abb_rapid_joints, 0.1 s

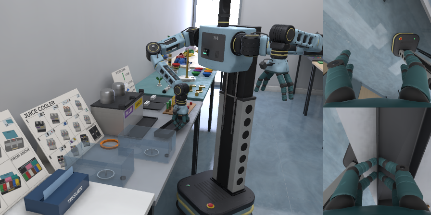R joints 75 14 -128 107 -121 57 -15, 282 -36 32, 1 0 -100, 54 -84 0, 0, tips 19 -6 130, 19 7 131, -19 6 131, -19 -6 130. L joints 85 124 -72 119 -81 101 -94, 236 529 377, 0 0 -100, 0 -100 0, 112, tips 19 66 131, 19 -66 131, -19 -66 131, -19 66 131. Torso joints 748. Base. Camera 1141 1233 677, -47 -82 -33, -87 50 2
T_ROB_R: MoveAbsJ [75.2,14.4,-128.0,107.1,-121.0,56.8,-15.3], vmax, fine, tool0;
T_ROB_R: g_MoveTo 0.0;
T_ROB_R: Set_thumb [18.6,-5.5,130.2];
T_ROB_R: Set_index [18.6,6.6,130.7];
T_ROB_R: Set_middle [-18.6,6.4,130.8];
T_ROB_R: Set_ring [-18.6,-5.9,130.1];
T_ROB_L: MoveAbsJ [85.2,124.2,-71.9,118.9,-80.7,101.1,-94.0], vmax, fine, tool0;
T_ROB_L: g_MoveTo 111.7;
T_ROB_L: Set_thumb [18.6,66.1,131.0];
T_ROB_L: Set_index [18.6,-66.1,131.0];
T_ROB_L: Set_middle [-18.6,-66.1,131.0];
T_ROB_L: Set_ring [-18.6,66.1,131.0];
Set_torso [747.8];
Set_base [0.0,0.0,0.0];

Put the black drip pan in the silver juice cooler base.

T_ROB_R: MoveAbsJ [80.9,19.0,-127.9,108.2,-115.6,56.2,-25.4], vmax, fine, tool0;
T_ROB_R: Set_thumb [18.6,21.2,112.1];
T_ROB_R: Set_index [18.6,-31.0,100.0];
T_ROB_R: Set_middle [-18.6,-31.8,100.3];
T_ROB_R: Set_ring [-18.6,30.2,100.8];
T_ROB_L: MoveAbsJ [85.2,124.2,-71.9,118.9,-80.7,101.1,-93.9], vmax, fine, tool0;
Set_base [-0.1,0.0,0.0];
